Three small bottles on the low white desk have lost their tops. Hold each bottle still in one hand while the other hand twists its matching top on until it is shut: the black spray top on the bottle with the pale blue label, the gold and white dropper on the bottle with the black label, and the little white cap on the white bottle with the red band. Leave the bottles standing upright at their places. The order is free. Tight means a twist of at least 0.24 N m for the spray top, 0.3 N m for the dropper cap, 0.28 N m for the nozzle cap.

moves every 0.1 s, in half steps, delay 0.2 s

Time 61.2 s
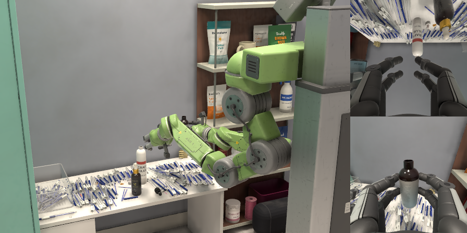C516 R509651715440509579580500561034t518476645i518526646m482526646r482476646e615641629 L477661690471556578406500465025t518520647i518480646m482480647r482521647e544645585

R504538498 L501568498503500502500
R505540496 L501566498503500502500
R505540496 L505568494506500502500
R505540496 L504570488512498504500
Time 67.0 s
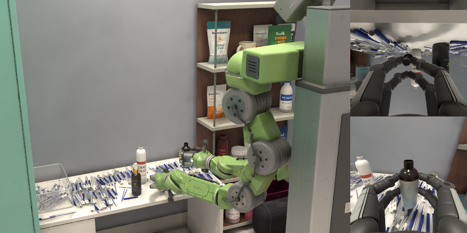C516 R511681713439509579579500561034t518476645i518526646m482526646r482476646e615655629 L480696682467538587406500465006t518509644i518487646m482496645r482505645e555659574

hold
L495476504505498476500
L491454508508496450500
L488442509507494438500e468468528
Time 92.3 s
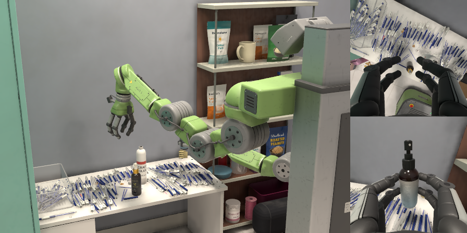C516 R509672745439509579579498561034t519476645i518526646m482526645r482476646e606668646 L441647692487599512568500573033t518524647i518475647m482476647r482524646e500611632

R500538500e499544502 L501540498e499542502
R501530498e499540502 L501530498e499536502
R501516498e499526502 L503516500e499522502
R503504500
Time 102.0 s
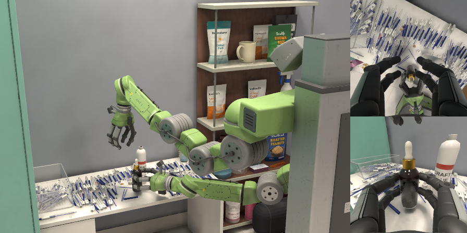C516 R459693681416509553553500585034t519477645i518526646m482526646r482476645e586682629 L441659692487599512568500573033t518524647i518475647m482476647r482524646e500623632

R567466524502510501500
R575480537502516501500
R584490555500518500500
R593490569500520500500
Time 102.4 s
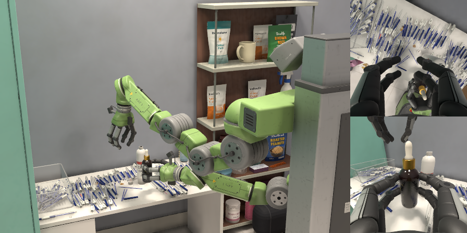C516 R471684684419509558558500582034t519477645i518526646m482526646r482476645e595686628 L442659692487599512568500573033t518524647i518475647m482476647r482524646e500623632

R602492581502520501500
R603494586502520501500
R596496589500520500500
R586496589500520500500
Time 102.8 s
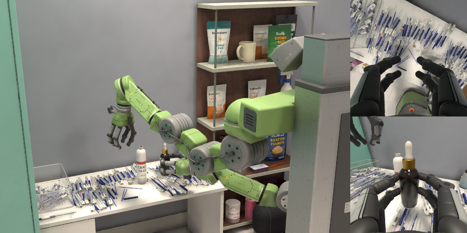C516 R490683699427509568568500573034t519477645i518526646m482526646r482476645e605691628 L442659692487599512568500573033t518524647i518475647m482476647r482524646e500623632

R575500586502520501500
R565502583502518501500e513508520
R555506585500516500500
R549510588500516500500
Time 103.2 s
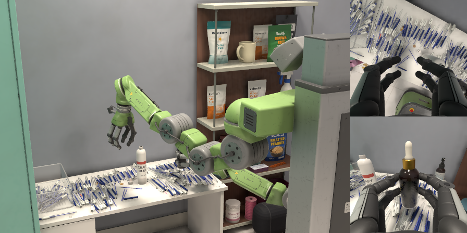C516 R506683715435509576576500565034t519477645i518526646m482526646r482476645e613693631 L441659692487599512568500573033t518524647i518475647m482476647r482524646e499623632

R542512593500516500500
R537518594500516500500
R530520596500516500500
R525524595500514500500
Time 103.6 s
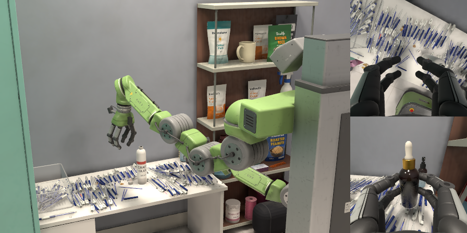C516 R516685733444509582583500556034t519477645i518526646m482526646r482476645e613692637 L442659692487599512568500573033t518524647i518475647m482476647r482524646e499623632

R514514567500510500500
R506506528
hold
hold
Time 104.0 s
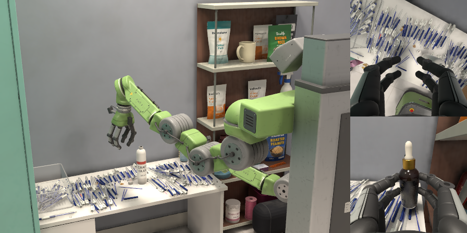C516 R521690752452509587588500548034t519477645i518526646m482526646r482476645e609689645 L441659692487599512568500573033t518524647i518475647m482476647r482524646e499623632

R504502521
R506506545500502500500
R507508550
R504510541501502498500
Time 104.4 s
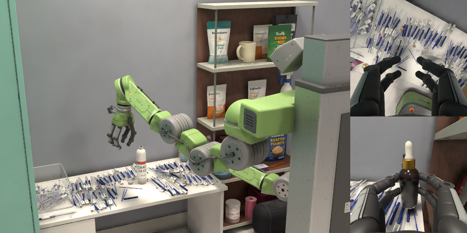C516 R522690755452509588588500548034t519477645i518526646m482526646r482476645e608689647 L441659692487599512568500573033t518524647i518475647m482476647r482524646e499623632

R504514531501502498500
R503516525
R503518520
R500518513
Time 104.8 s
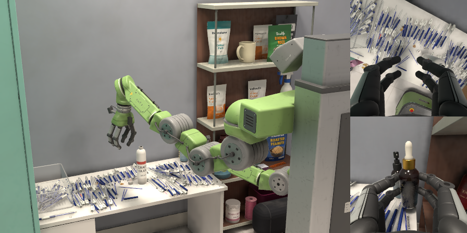C516 R522693763454509588589499546034t519477645i518526646m482526646r482476645e605685653 L441659692487598512568500573033t518524647i518475647m482476647r482524646e499623632

R501514506
R502510501
R501506498
R501504498
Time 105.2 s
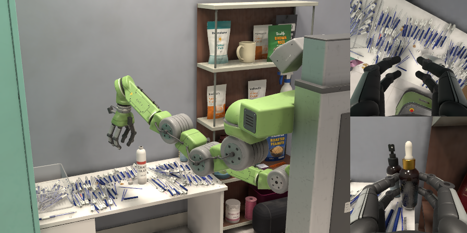C516 R522697766454509588589499546034t519477645i518526646m482526646r482476645e604685655 L441659692487599512568500573033t518524647i518475647m482476647r482524646e499623632

hold
hold
Rt500526489i500462481m500462481r500536483
Rt500509497i500486496m500486496r500513496
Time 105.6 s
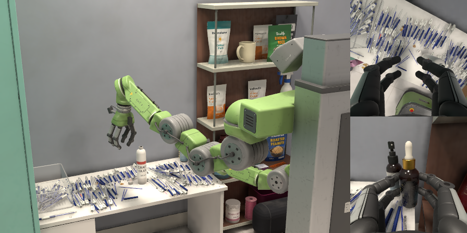C516 R522698766454509588589499546034t519477645i518526646m482526646r482476645e604685655 L441659692487599512568500573033t518524647i518475647m482476647r482524646e499623632

Rt500499500i500500501m500500501r500500501
Rt500499500i500501500m500501500r500499500
Rt500499500i500501500m500501500r500499500
Rt500498499i500501499m500501499r500499499
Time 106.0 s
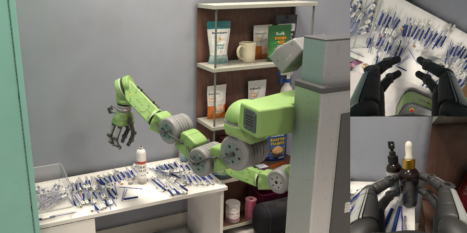C516 R522698766454509588589499546038t519475646i518528647m482528647r482474646e604685655 L441659692487599512568500573033t518524647i518475647m482476647r482524646e499623632

Rt500494500i500505500m500505500r500495500
Rt500490501i500509500m500509500r500489501
Ri500507500m500507500
Rr500494500
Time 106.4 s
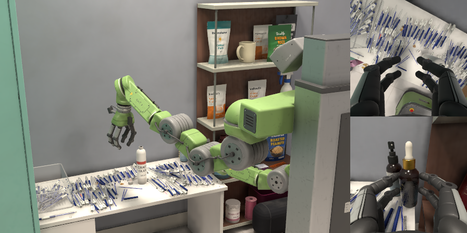C516 R522698766454509588589499546045t519470645i518532646m482531647r482471646e604685655 L441659692487599512568500573033t518524647i518475647m482476647r482524646e499623632

Ri500501500
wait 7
R502498497
R504498485
R506496469
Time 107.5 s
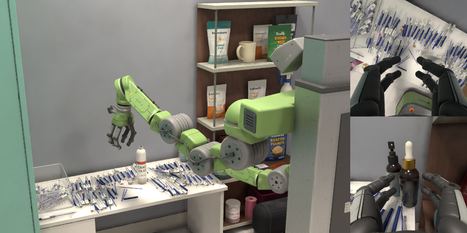C516 R522698766454509588589499546057t519464647i518537646m482537647r482463646e604685655 L441659692487599512568500573033t518524647i518475647m482476647r482524646e499623632

R501490450
R496482434500498500500
R485474411500492500500
R476468393500484500500
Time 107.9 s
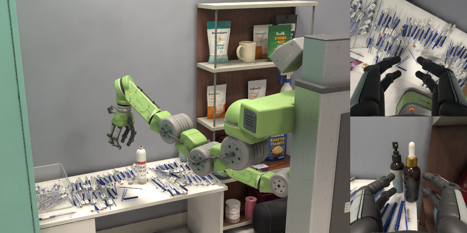C516 R522698760454509588589499546057t519464647i518537646m482537647r482463646e606688651 L441659692487599512568500573033t518524647i518475647m482476647r482524646e499623632

R463462384500480500500
R452462382502478501500
R438466390502478501500
R427470398500480503500
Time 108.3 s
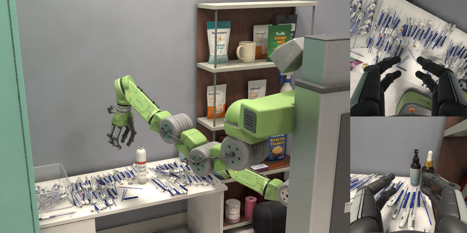C516 R518693743447510585585499553057t519464647i518537646m482537647r482463646e611692640 L441659692487599512568500573033t518524647i518475647m482476647r482524646e499623632

R416472405499480502500
R413478410499480502500
R411482422499480502500
R412486435500482503500
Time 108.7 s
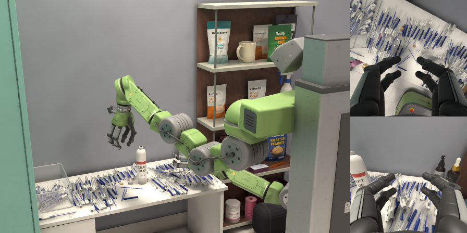C516 R502686718435509575575500566058t519464647i518537646m482537647r482463646e610692633 L441659692487599512568500573033t518524647i518475647m482476647r482524646e499623632

R414492451500486500500
R419498468500490500500
R422498480500490500500
R429500491500492500500
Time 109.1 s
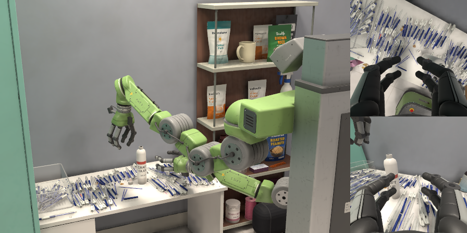C516 R484683704426509567567500574058t519464647i518537646m482537647r482463646e600687632 L441659692487598512568500573033t518524647i518475647m482476647r482524646e500623632

R455498496500494500500
hold
hold
hold
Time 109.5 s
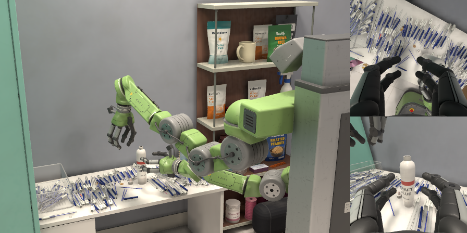C516 R470683702423508564564500577058t519464647i518537646m482537647r482463646e590681634 L441659692487598512568500573033t518524647i518475647m482476647r482524646e500623632

R502498501
hold
R491498508t500505500i500495500m500495500r500505500 Lt500505500i500495500m500495500r500506500
R476500522 Lt500507500i500494500m500493500r500507500
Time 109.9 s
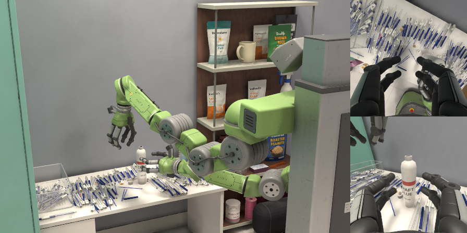C516 R469683702423509563563500578058t519464647i518537646m482537647r482463646e590681635 L441659692487599512568500573033t518524647i518475647m482476647r482524646e500623632

R465502529t500505500i500495500m500495500
R469502527t500505500i500495500m500495500r500505500 Lm500497500
R481498515t500505500i500495500m500495500
R494496508t500505500i500495500m500495500r500505500
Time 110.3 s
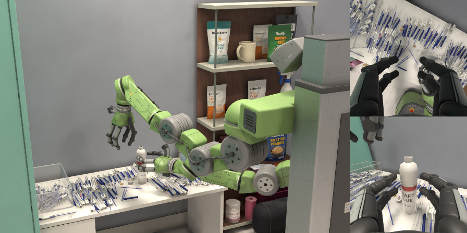C516 R464684706423508563563500578048t519469647i518532647m482532647r482467646e585677637 L441659692487599512568500573045t518531647i518470647m482470647r482530647e500623632

R500498500t500505500i500495500m500495500r500505500
Rt499500500i500499500m500495500
Rm500499500r500504500
R503498500t500508498i500490498m500490498r500509498
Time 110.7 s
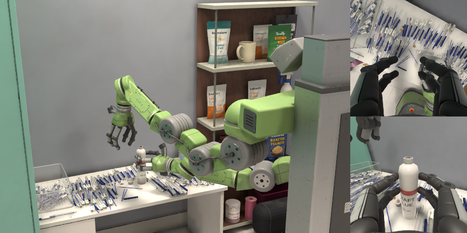C516 R462684707423509563563500578039t519473647i518528647m482527647r482473646e582674639 L442659692487598512568500573046t518531647i518469647m482469647r482531647e500623632

R503490500t500523492i500470489m500471489r500528490
R504478498t500534484i500455476m500455476r500543477
R514470488t500536481i500451471m500452471r500547472 L503504500500496500500
R529472475t500535482i500452472r500546473 L504516505498488496500
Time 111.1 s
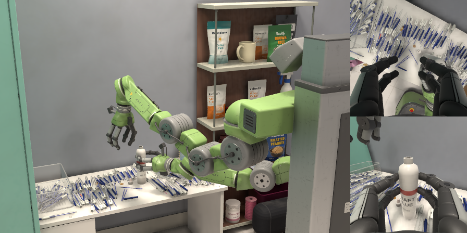C516 R462683707423509563563500578036t518475646i518526646m482525647r482475646e582674639 L441659692487599512568500573046t518531647i518469647m482469647r482531647e500623632

R548480461r500545474 L506536512496484495500
R559486452t500534483 L505554519496484495500
R562490452 L509568522497484498500
R556494457 L509570522497482498500
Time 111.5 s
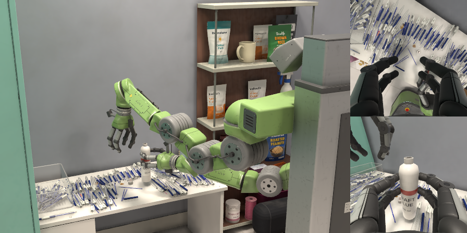C516 R469679702423509563563500578034t518476646i518526646m482525646r482476646e588678636 L442664694489599509562499579046t518531647i518469647m482469647r482531647e499623633

R547496465 L516574522498482496500
R543498470 L525576524498484496500
R534498478 L533574523498484496500
R519498489 L536568522498482496500
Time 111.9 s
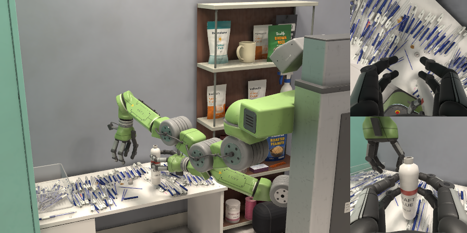C516 R480678693423509563563500578034t518476646i518526646m482525646r482476646e599685630 L444680698492600505552500586046t518531647i518469647m482469647r482531647e499627637

Re501500498 L532558517500486497500e513534513
L524546511
L515536504
L510524503
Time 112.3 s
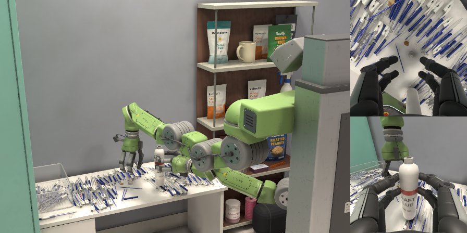C516 R483678691423509563563500578034t518476646i518526646m482525646r482476646e603687628 L451694703494600503542500591046t518531647i518469647m482469647r482531647e502633640

L507516500
hold
hold
hold
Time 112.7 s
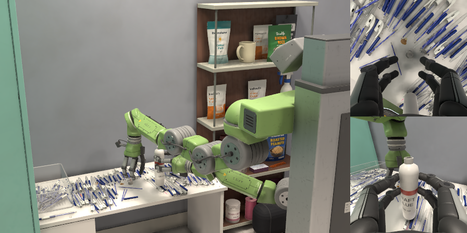C516 R483678691423509563563500578034t518476646i518526646m482525646r482476646e603687628 L452699703494600503542500591046t518531647i518469647m482469647r482531647e503637640

hold
L503514500t500497500i500503500m500503500r500497500
L503530500t500494500i500505500m500505500r500495500
L503534500499500502500i500505500m500505500
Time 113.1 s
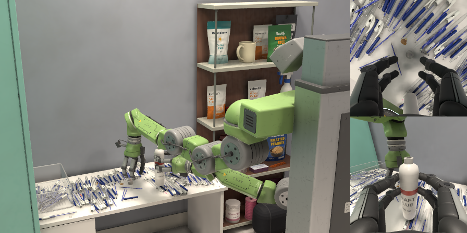C516 R483678691423509563563500578034t518476646i518526646m482525646r482476646e603687628 L452699703494600504542499591046t518531647i518469647m482469647r482531647e503638640

L502528501t500495500i500505500m500505500r500495500
L503522500t500496499i500505499m500505499r500495499
L501518498t500490497i500514496m500514496r500487496
L501514498t500498500i500502500m500502500r500498500
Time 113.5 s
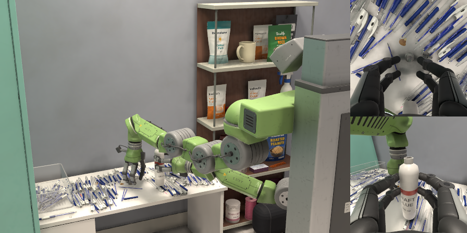C516 R483678691423509563563500578034t518476646i518526646m482525646r482476646e603687628 L452706704493600503542500591033t518524647i518475647m482475647r482525646e503640641

L501510498t500502501i500497501m500497501r500502501
Lt500505501
Lr500503501
Lt500501500m500497501
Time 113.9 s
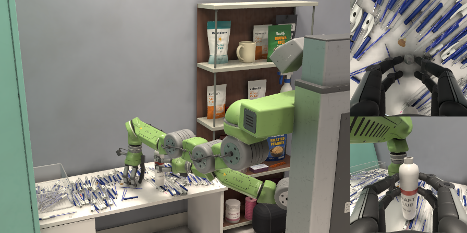C516 R483678691423509563563500578034t518476646i518526646m482525646r482476646e603687628 L452709704493600503542500591027t518522646i518479646m482480646r482521646e503641641

Lm500497501r500503501
Lt500498500i500503500m500501501r500499501
L501500498t500496500i500505500m500504500r500496500
L500498500t500496500m500504500r500496500
Lt500496500i500505500m500505500r500495500
Lt500496500i500505500m500504500r500496500
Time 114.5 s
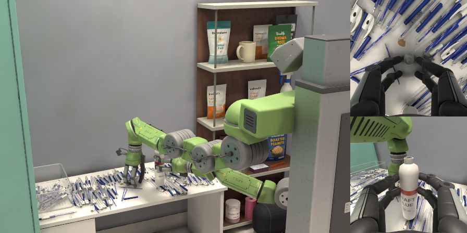C516 R483678691423509563563500578034t518476646i518526646m482525646r482476646e603687628 L452709704493600503542500591027t518522646i518479647m482479646r482521646e503641641

Lt500496500i500505500m500504500r500496500
Rt501533484i499452472m499452471r499544474 Lt500501500i500500499m500504500r500496500
Lm500504501r500496501
L502496497m500504501r500496501
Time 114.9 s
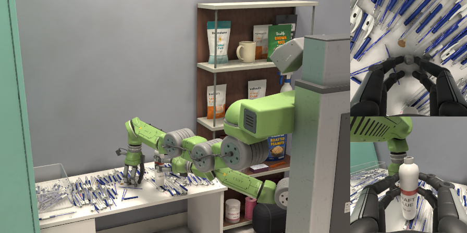C516 R483678691423509563563500578034t518476646i518526646m482525646r482476646e603687628 L452709704493600503542500591019t518518647i518483647m482485646r482516646e503640641

L502486497m500505500r500495500
L501470498500502500500i500499501m500506500r500494500
L500440497500512500500m500506500r500494500
L500416493500524500500m500506500r500494500
